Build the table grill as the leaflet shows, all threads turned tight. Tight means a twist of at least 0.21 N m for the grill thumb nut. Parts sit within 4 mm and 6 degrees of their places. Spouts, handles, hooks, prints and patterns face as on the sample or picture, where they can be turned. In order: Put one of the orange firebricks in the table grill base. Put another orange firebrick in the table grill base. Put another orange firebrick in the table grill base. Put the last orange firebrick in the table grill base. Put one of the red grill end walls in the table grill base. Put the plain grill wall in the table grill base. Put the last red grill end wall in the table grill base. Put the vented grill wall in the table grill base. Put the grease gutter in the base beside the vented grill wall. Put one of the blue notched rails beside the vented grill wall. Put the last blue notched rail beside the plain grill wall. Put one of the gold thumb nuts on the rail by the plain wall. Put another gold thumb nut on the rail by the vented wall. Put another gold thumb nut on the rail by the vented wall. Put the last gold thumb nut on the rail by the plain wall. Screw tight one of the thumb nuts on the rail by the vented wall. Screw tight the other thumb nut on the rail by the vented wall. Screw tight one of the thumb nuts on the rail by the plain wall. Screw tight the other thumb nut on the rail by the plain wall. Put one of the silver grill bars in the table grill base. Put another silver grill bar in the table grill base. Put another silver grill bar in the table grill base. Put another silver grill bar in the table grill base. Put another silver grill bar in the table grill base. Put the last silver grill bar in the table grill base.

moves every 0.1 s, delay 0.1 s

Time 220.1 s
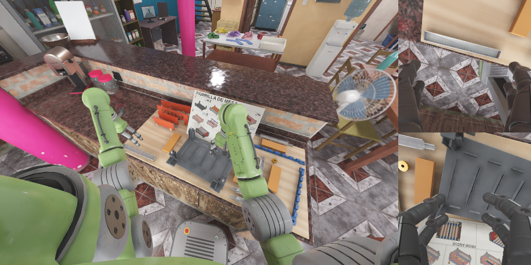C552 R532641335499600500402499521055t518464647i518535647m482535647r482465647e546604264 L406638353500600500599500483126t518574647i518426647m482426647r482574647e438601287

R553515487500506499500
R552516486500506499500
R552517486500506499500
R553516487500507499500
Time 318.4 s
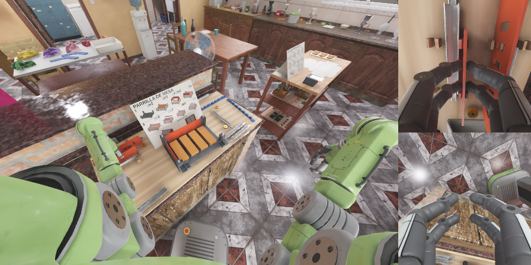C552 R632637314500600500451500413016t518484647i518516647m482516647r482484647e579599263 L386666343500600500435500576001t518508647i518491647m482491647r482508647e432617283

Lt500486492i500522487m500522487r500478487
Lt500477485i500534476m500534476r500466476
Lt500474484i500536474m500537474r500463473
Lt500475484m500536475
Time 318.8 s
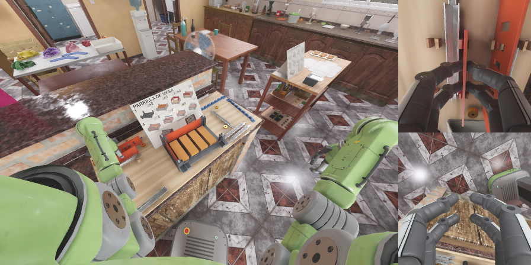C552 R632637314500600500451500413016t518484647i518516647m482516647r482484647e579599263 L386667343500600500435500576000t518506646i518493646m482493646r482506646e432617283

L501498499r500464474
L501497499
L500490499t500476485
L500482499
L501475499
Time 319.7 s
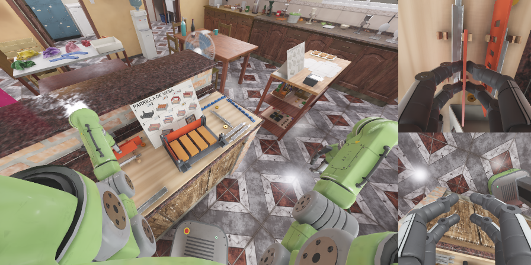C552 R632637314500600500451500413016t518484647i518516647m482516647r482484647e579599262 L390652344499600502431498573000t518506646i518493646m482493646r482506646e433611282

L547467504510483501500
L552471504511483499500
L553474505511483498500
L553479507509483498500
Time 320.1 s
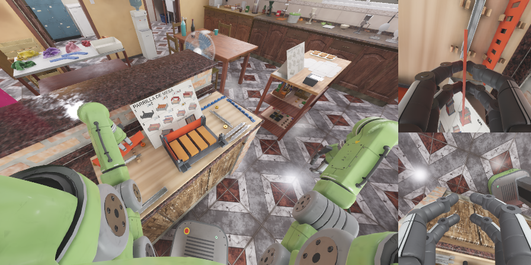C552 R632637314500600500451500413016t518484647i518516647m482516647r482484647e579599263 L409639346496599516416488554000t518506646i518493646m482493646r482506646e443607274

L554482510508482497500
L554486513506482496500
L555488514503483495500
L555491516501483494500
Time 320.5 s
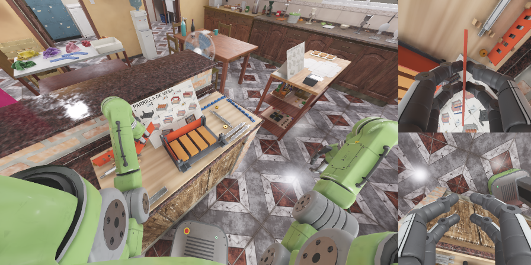C552 R632637314500600500451500413016t518484647i518516647m482516647r482484647e579599263 L429633351493597524406486532000t518506646i518493646m482493646r482506646e450609270

L555492517500483494500
L554494519499483494500
L554495520498483494500
L553496520496483494500
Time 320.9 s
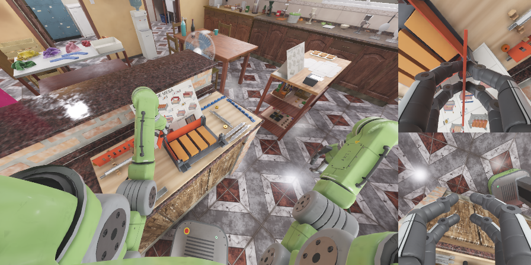C552 R632637314500600500451500413016t518484647i518516647m482516647r482484647e579599263 L454630359495598521400493505000t518506646i518493646m482493646r482506646e454606277

L553497521495483494500
L553498522495483495500
L552499522495483495500
L553500522495483495500
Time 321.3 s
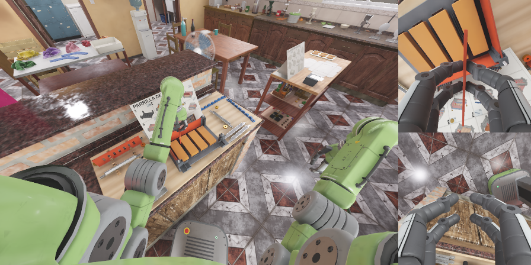C552 R632637314500600500451500413016t518484647i518516647m482516647r482484647e579599262 L477630368497599512402499481000t518506646i518493646m482493646r482506646e462598289

L552500522495483496500
L553501522495484497500
L552502522495484497500
L552503522495485497500
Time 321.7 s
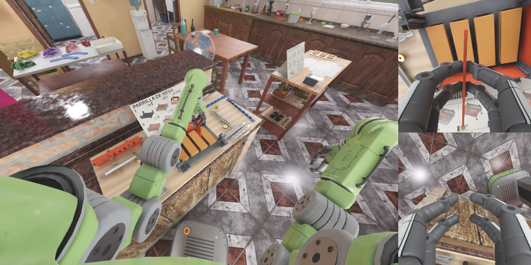C552 R631637314500600500451500413016t518484647i518516647m482516647r482484647e579599262 L499631377499600503409500458000t518506646i518493646m482493646r482506646e472587303

L550504521496487497500
L544506518498491498500
L535507514500494499500
L521505509
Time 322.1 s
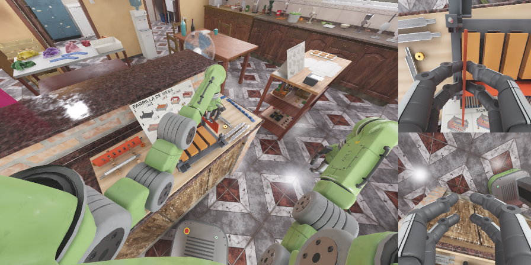C552 R631637313500600500451500413016t518484647i518516647m482516647r482484647e578599262 L519634385501600496418498443000t518506646i518493646m482493646r482506646e484577316

L510503505
hold
hold
L498498499501500499500
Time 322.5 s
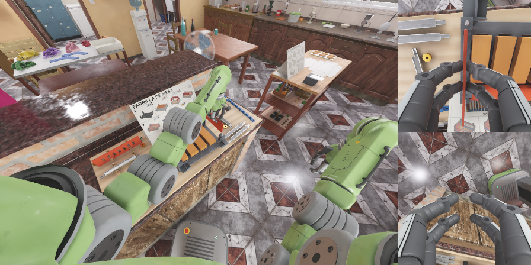C552 R631637313500600500451500413016t518484647i518516647m482516647r482484647e578599262 L524635388501600497418499442000t518506646i518493646m482493646r482506646e488575320

hold
hold
hold
hold
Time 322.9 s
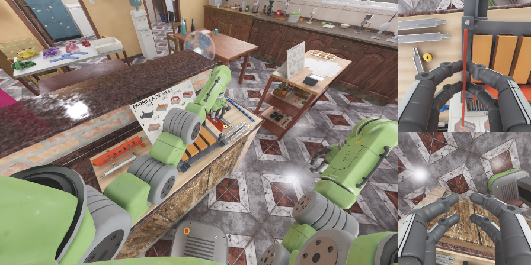C552 R631637313500600500451500413016t518484647i518516647m482516647r482484647e578599262 L524635388502600497418500442000t518506646i518493646m482493646r482506646e488576320

hold
L496498497
hold
hold
hold
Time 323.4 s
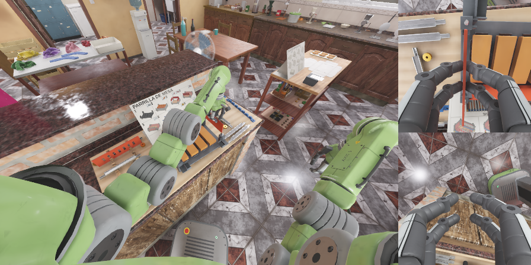C552 R631637313500600500451500413016t518484647i518516647m482516647r482484647e578599262 L524636388502600497418500442000t518506646i518493646m482493646r482506646e488576320

hold
L497501498
L496503498e499507501
L496504499
L497503499
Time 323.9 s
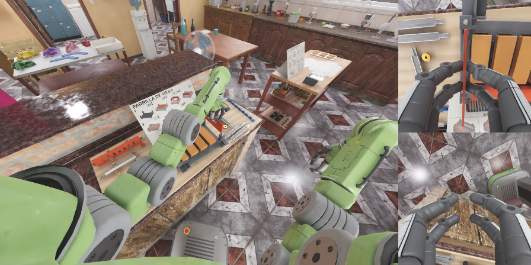C552 R631637313500600500451500413016t518484647i518516647m482516647r482484647e578598262 L523636388502600497418500442000t518506646i518493646m482493646r482506646e487577320

L498502500501500500500
L498503499
L498503498
L499504497501500501500
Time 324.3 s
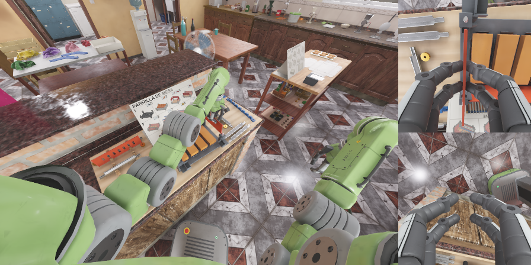C552 R631636313500600500451500413016t518484647i518516647m482516647r482484647e578598262 L523638388502600498418500442000t518506646i518493646m482493646r482506646e487578320

L499505497502500501500i500535476r500463473
L500505497503500501500
L500503497
hold
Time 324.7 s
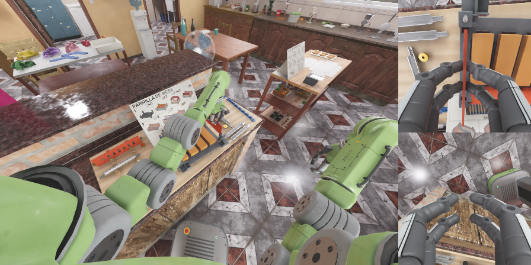C552 R631636313500600500451500413016t518484647i518516647m482516647r482484647e578598262 L523640388500600500418500442000t518506646i518493646m482493646r482506646e487581318

hold
L498498498
hold
L498499498
L498504498
L499511498
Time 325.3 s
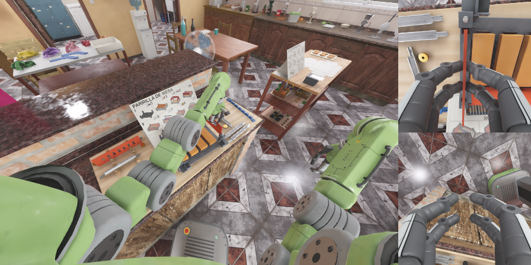C552 R631636313500600500451500413016t518484647i518516647m482516647r482484647e578598262 L523641387500600500418500442000t518506646i518493646m482493646r482506646e487582318

L499518498501499501500
L499522499
L498524498
L498522498
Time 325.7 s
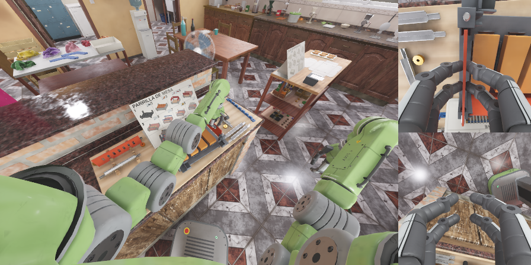C552 R631636313500600500451500413016t518484647i518516647m482516647r482484647e578598262 L523650388499600501419500442000t518506646i518493646m482493646r482506646e488586318

L498517498
L498510499
L498504499
hold
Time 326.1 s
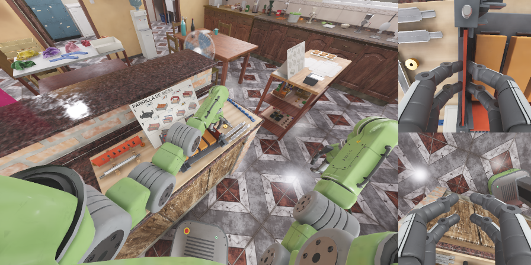C552 R631636313500600500451500413016t518484647i518516647m482516647r482484647e578598262 L523656388499600501419500441000t518506645i518493646m482493646r482506646e488590318

hold
L499500498
L499498499
hold
hold
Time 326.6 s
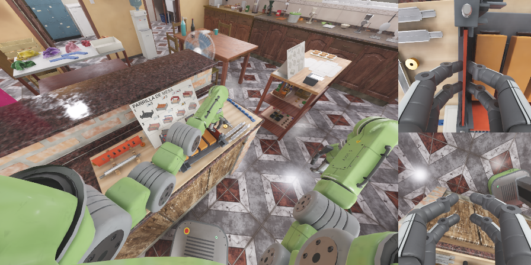C552 R631636314500600500451500413016t518484647i518516647m482516647r482484647e578598262 L523656388500600501419500441000t518506645i518493646m482493646r482506646e488589318

hold
L498499498t500480488i500531481m500531480r500467478
Lt500491496i500514494m500514494r500485493
Lt500501500i500500501m500500501r500500501
Lt500501500i500499500m500499500r500501500
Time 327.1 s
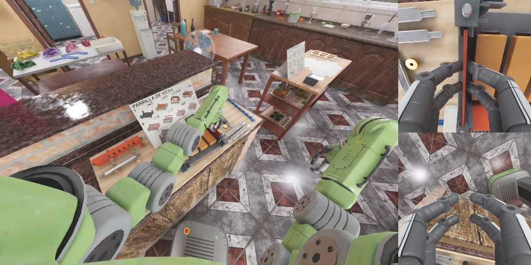C552 R631636314500600500451500413016t518484647i518516647m482516647r482484647e578598262 L523656388500600501419500441000t518507646i518493646m482492646r482506646e488590318

Lt500501499i500499499m500499499r500501499
Lt500501499i500498499m500499499r500501499
Lt500504499i500496499m500496499r500504499
Lt500507501i500493500m500493500r500508500
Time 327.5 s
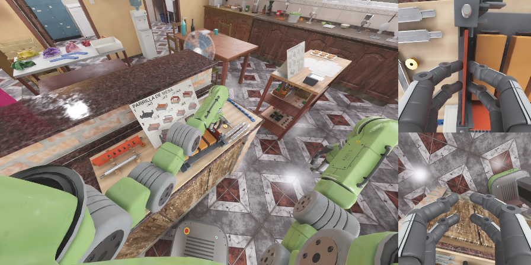C552 R631636314500600500451500413016t518484647i518516647m482516647r482484647e578598262 L523656388499600501419500441002t518509646i518491646m482490647r482509647e488590318

Lm500495500r500507500
Lt500503501i500497501
Lr500501500
L499494498
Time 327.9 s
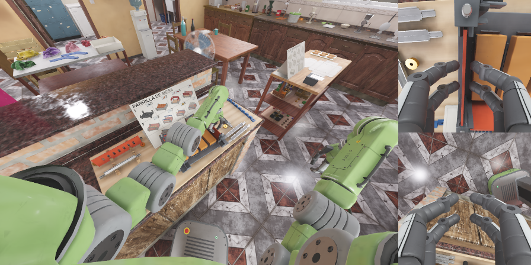C552 R631636314500600500451500413016t518484647i518516647m482516647r482484647e578598262 L523656388499600501419500442015t518516646i518484646m482485646r482516646e488590318

L499488498e501499502
L500481498e502497502
L500477498e502492502
L495474497500502500500e498491502
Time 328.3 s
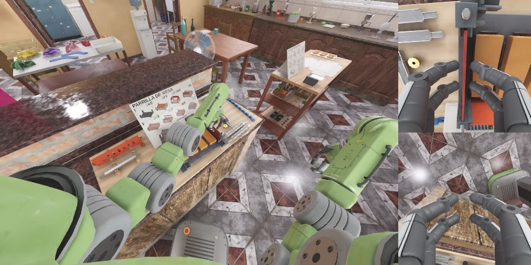C552 R631636314500600500451500413016t518484647i518516647m482516647r482484647e578598262 L523652387499600501419500441015t518516646i518484647m482484646r482516646e488589318

L486475495499504500500
L472477492499508500500
L458481488499511500500
L448487486500514500500
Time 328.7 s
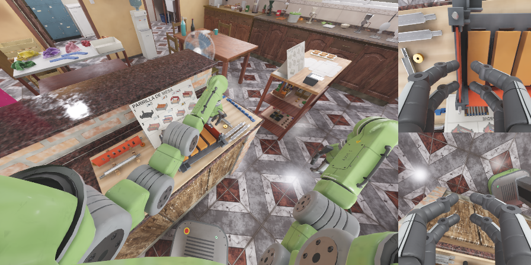C552 R631637314500600500451500413016t518484647i518516647m482516647r482484647e578598262 L518642386499600501415500447015t518516646i518484647m482484646r482516646e484588316

L445491485500516500500
L445495485499516501500
L445497485499516501500
L445499486499516501500
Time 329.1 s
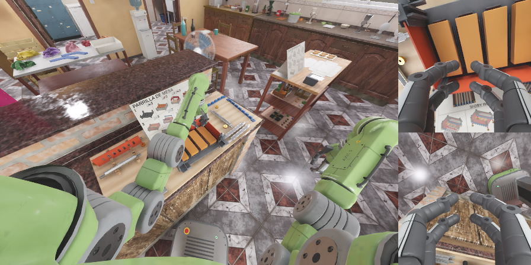C552 R631636314500600500451500413016t518484647i518516647m482516647r482484647e579598262 L497638381500600502406500466015t518516646i518484647m482484646r482516646e473593308

L445500486499516501500
Re500501501 L445500486499516501500e476503486
Re500502501 L445501485499516501500e477500486
L444502485499516500500
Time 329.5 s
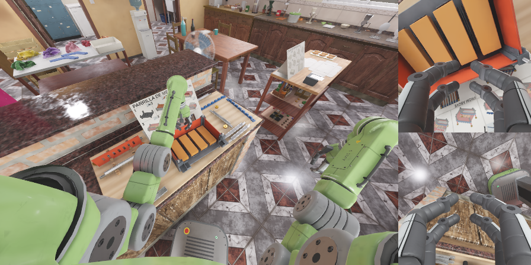C552 R631637314500600500451500413016t518484647i518516647m482516647r482484647e579598262 L475638375500600501401500488015t518516646i518484647m482484646r482516646e462597301

L445503486499516500500
L445503487499516501500
L446503487499516501500
L446504487499516501500
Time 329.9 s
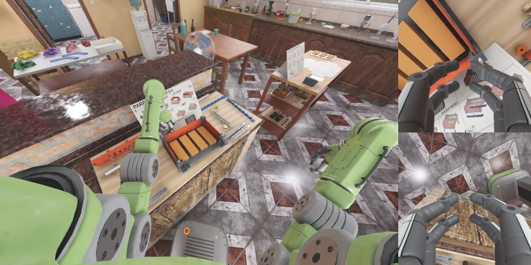C552 R632637314500600500451500413016t518484647i518516647m482516647r482484647e579599263 L452639370500600501401500512015t518516646i518484647m482484646r482516646e453600296

L446505488500516501500
Re500501501 L446507488500516501500e481507496
L446508488500516500500e481504498
L446510489500516500500e481503500
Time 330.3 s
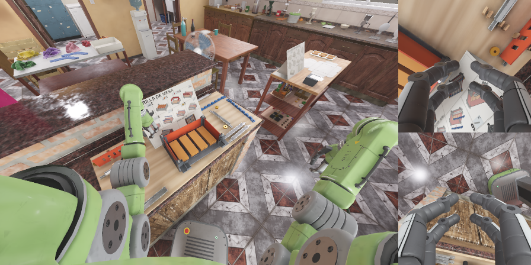C552 R632637314500600500451500413016t518484647i518516647m482516647r482484647e579599263 L430642365500600500406500535015t518516646i518484647m482484646r482516646e445603293

L447511490500517501500e480505501
L448511491500517501500
L448513491500516501500
L447514492500516501500
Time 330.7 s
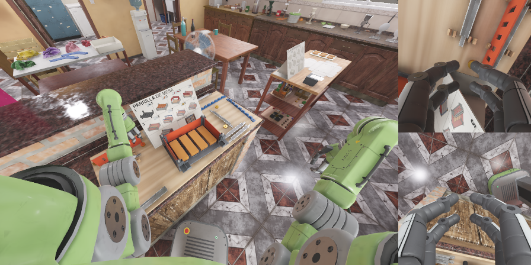C552 R632636314500600500451500413016t518484647i518516647m482516647r482484647e579599263 L408645361501600500417501556015t518516646i518484647m482484646r482516646e437604293

L449516491500516501500
L455515492501514501500
L463514494501510501500
L476510496501506501500
